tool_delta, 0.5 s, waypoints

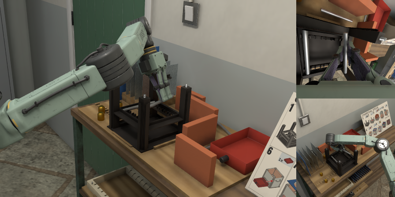R 71 448 1088, 38 87 -31, 66 -49 -56, 11. Base. Camera 600, 1 39 92, 100 -4 0

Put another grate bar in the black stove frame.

R486510514483485521489
